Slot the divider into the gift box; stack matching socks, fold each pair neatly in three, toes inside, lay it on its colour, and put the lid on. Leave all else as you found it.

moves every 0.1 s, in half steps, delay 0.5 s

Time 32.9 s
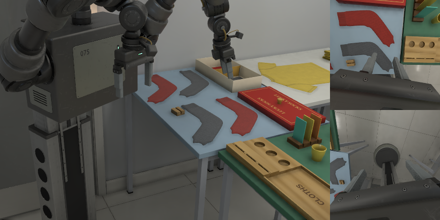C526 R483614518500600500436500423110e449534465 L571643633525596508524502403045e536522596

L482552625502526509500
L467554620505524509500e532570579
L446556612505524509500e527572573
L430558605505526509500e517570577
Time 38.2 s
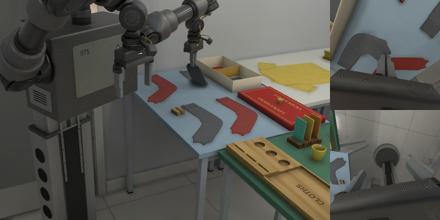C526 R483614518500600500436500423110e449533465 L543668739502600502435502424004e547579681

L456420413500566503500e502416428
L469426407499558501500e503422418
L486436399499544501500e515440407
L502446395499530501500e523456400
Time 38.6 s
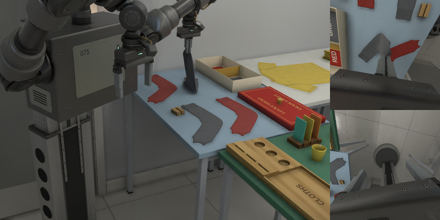C526 R483614518500600500436500423110e449533465 L534648728501600501409501459004e549564672

L519460396499516501500e514454392
L533472399499506501500e512460391
L543482408497492503500e514474397
L553488419499484501500
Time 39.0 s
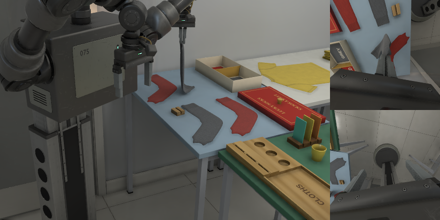C526 R483614518500600500436500423110e449533465 L527633712501600500400501500004e550548659

L558494427499480501500
L558494436500478500500
L552496444499478499500
L545496451499480499500
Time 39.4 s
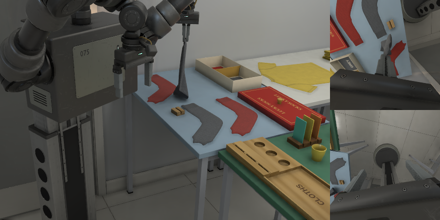C526 R483614518500600500436500423110e449534465 L531625692501600500400501510004e553539639

L540498458499480499500
L537498466500480500500
L535506473500478500500
L533518480500474500500
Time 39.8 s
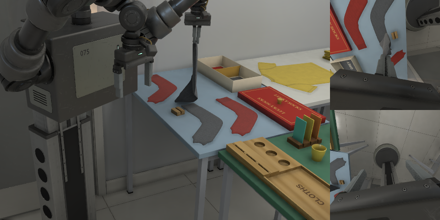C526 R483614518500600500436500423110e449533465 L542624679499600500400499496004e556539621

L535536482500468500500
L539550483500462500500
L550558478499458499500
L563558474500454497500
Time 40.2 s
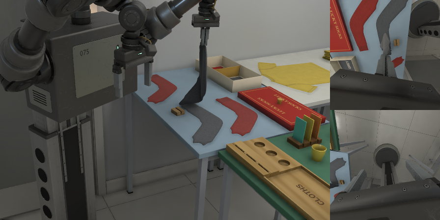C526 R483614518500600500436500423110e449533465 L549623671500600500402500482004e557539611

L568560465501450499500
L566562456501448499500
L553570446500444500500e516538464
L542576439499444499500
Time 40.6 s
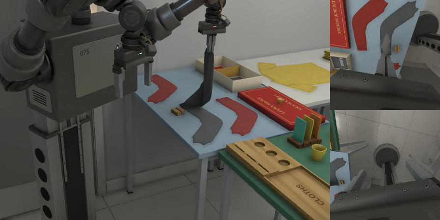C526 R483614518500600500436500423110e449533465 L557631667499600500408499461004e560543608

L531582433499446499500
L526586430501452499500
L513586426501462499500
L498582421501470499500
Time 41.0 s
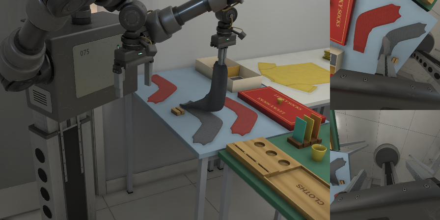C526 R483614518500600500436500423110e449533465 L569643660500600500426500433004e565551603

L475574420501478499500
L455568422500484500500
L444562424501488499500e488562424
L439564425501492499500
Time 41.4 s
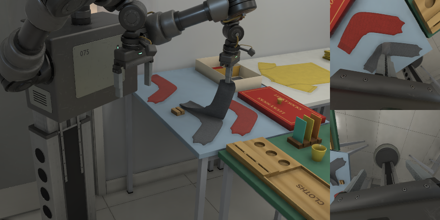C526 R483614518500600500436500423110e449533465 L575659647500600500452500412004e568560594

L441564432504496499500
L440566435504500499500
L442566440506502497500
L440564444506504497500
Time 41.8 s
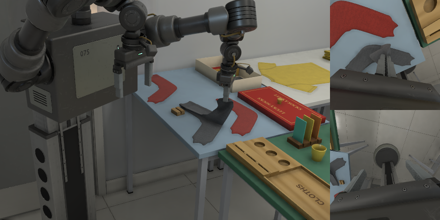C526 R483614518500600500436500423110e449533465 L570674632500600501465501406004e568572581

L444560448506504497500
L450554454506506497500
L461546463506508497500
L470536470504508499500
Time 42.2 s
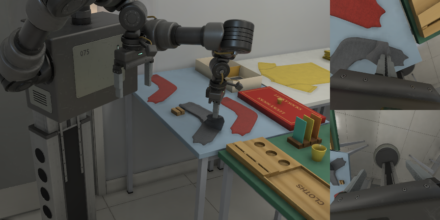C526 R483614518500600500436500423110e449533465 L559687619501600504467504406004e564585566

L484522482
hold
hold
hold
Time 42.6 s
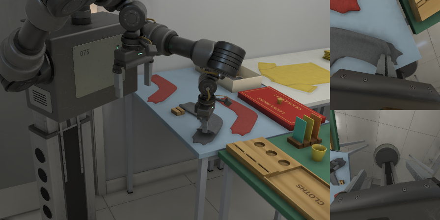C526 R483614518500600500436500423110e449533465 L548698609503600508464509407004e554600551

hold
hold
L500498500501500499540
L500498500501500499540
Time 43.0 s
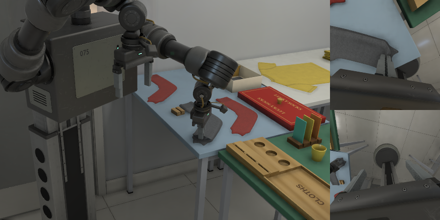C526 R483614518500600500436500423110e449533465 L545702606504599509462510408004e547606544

L500500500500500500540
L500500500500500500540
L500500500500500500528
hold
hold
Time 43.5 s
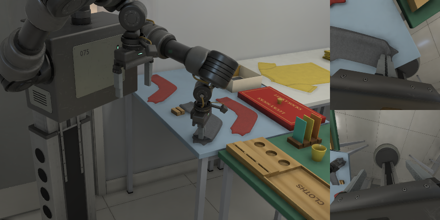C526 R483614518500600500436500423110e449533465 L545702606504599509462510408007e547606544

hold
L499500499
hold
L497498497
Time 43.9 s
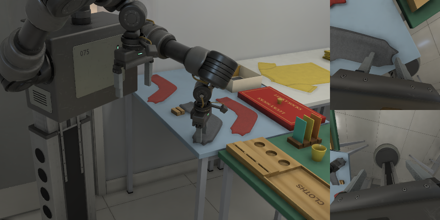C526 R483614518500600500436500423110e449533465 L545702606504599510462511408063e547606544

hold
L499502499
L497510500
L497516500
L500518500e499514501
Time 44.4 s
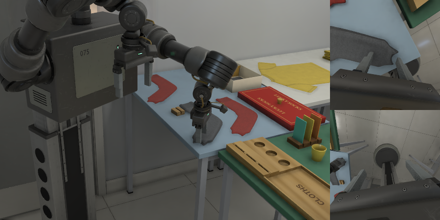C526 R483614518500600500436500423110e449533465 L545702606504599510462511408063e546606544

L501518501500500500487e503510503
L502510509e510506507
L504504513500500500477
L508502517
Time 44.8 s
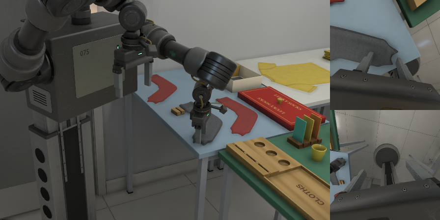C526 R483614518500600500436500423110e449533465 L545703605504599510462511408063e546607543

L506500516500500500487
L506500516
L505500514500500500490
L508500514500500500490
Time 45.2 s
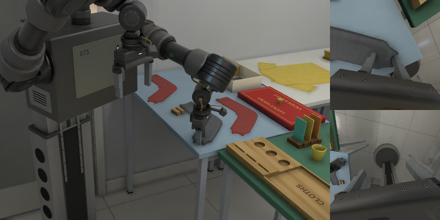C526 R483614518500600500436500423110e449533465 L545705606504599510462510408043e547608544

L508500514500500500492
L506502516500500500493
L504502513500500500495
hold
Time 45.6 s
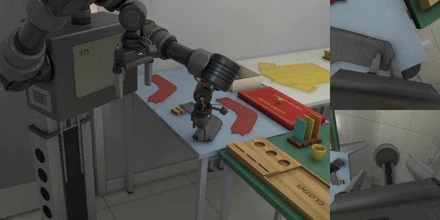C526 R483614518500600500436500423110e449533465 L546705609504599510462510408018e549609547

hold
hold
hold
hold
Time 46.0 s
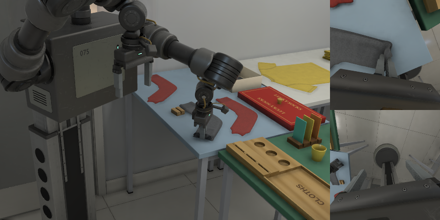C526 R483614518500600500436500423110e449533465 L548705612504599510462510408007e552609550

hold
L501480501496500501500
L500458503493500504500
L502442509490498504500
L506438519490496504500
L514440533490492504500
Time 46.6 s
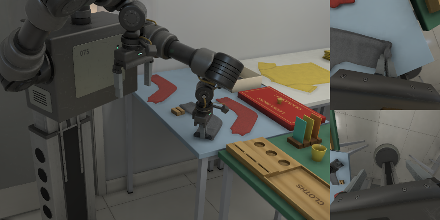C526 R483614518500600500436500423110e449533465 L548705613504599510462511408005e553610551

L522446548493488504500
L526460561490484504500
L528470569490478504500
L525484575487474504500
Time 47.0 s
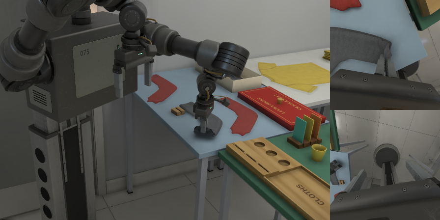C526 R483614518500600500436500423110e449533465 L548697614503600505462506408005e558602556

L521494576486472502500e539482622
L511514574486474502500e533502630
L506530568487476501500
L503546560492482500500
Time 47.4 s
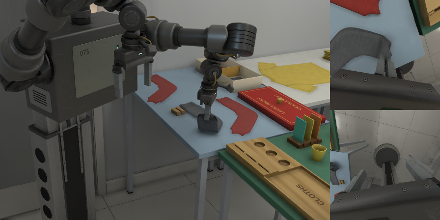C526 R483614518500600500436500423110e449533465 L552688623500600499470499405005e567589571

L501550548496486501500
L500550533499490501500
L501542521500492500515
L501528510
